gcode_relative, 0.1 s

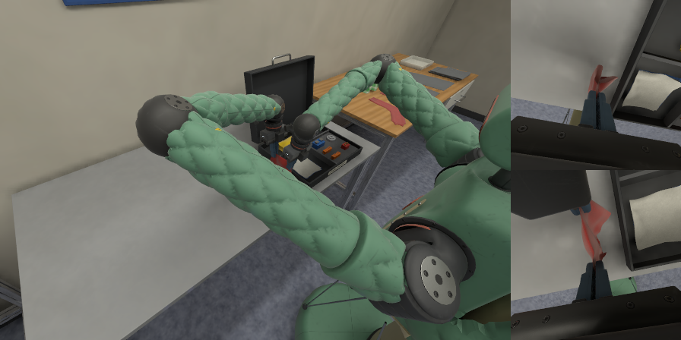R 564 34 153, 17 -1 -99, 0 -100 1, 3. L 659 35 154, -17 0 -98, 1 -100 0, 3. Base. Camera 142 593 772, 54 -48 -69, -63 -77 4

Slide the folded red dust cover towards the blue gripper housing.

T1 G91 G1 X0.3 Y-4.0 Z-6.2 A0.3 B0.0 C0.0 S0.0
T2 G91 G1 X0.2 Y-3.8 Z-6.7 A0.0 B0.0 C0.0 S5.2
